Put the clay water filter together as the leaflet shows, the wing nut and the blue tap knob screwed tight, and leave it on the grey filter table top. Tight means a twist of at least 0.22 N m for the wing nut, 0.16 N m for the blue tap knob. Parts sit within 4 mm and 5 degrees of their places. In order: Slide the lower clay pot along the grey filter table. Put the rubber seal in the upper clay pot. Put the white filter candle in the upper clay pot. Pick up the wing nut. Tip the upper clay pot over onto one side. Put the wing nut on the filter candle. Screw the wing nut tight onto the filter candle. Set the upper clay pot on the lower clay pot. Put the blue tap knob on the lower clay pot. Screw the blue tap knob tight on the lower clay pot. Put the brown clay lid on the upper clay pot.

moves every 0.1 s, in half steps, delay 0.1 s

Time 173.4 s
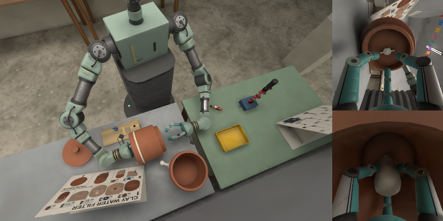C568 R477729288593501537529435430044t500471646i523516646m470515646e385691314 L512729301407500463521418447045t500530647i526485647m473485646e565711392

R496412498496500501500 L504490505t500488500i490506500m510506500
R494394492487500505500t500535482i466477472m545482473 L507484505500500497500i490506500m510506500
R497376487473498514500 L513476500503500495500t500496498i495503498m505503498
R504370479459496522500 L516472495505500493500t500486493i482511490m518511490
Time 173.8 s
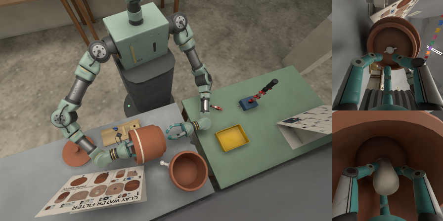C568 R476718287593507537532433433046t500468646i515516645m462505645e379684313 L513728301407500463521418447025t500520647i518489647m481489647e566711392

R520368474450492527500e492398471 L515472490507500492500t500497499i496502498m504502498
R532378473445490530500i472476475m551489473e514402463 L515474490507500489500t500488496i486508493m514508493
R543386471444486529500e536410459 L513480495507500489500t500484492i481511487m519511487
R551390471445484530500e551410458 L512482499507500489500t500505503i506496505m494496505
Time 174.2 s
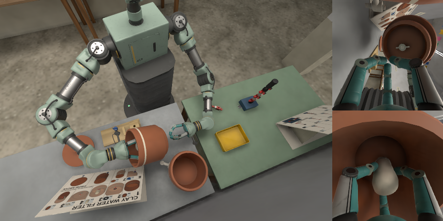C568 R479700283587533536548425454046t500468646i514516644m462504645e376667309 L515725299407506464517419443002t500511643i507496641m492496641e569707391

R556394471445482530500 L509484505507500489500
R560400473446480532500 L507484512507500489500m491494506
R563404473448476534500 L508484519507498489500
R565406472449474535500 L507486525507498489500
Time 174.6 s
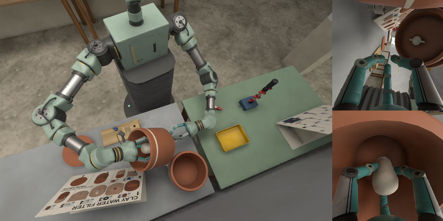C568 R488686277574560531566427484046t500467646i515516645m462505645e385652302 L517723299408514464512421440017t500517646i514492647m486492646e573705391

R566412474451472538500 L509488531507500489500
R567416475453470537500 L510490535505500491500i501500500
R568422477455468540500 L508490542505500491500
R567430478457466539500 L506492546507500489500
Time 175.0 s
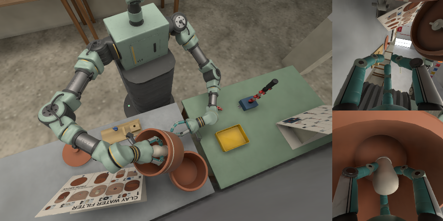C568 R499675272552582523582444515045t500468646i516515645m463506646e405635297 L519722304409521464508423437019t500518646i515491647m485491646e578703395

R568436480459464542500 L506492553507500489500
R566446481462462542500 L507492558507500489500
R563460483466462544500 L507492561507500489500
R557476486469462545500 L507494561507500489500
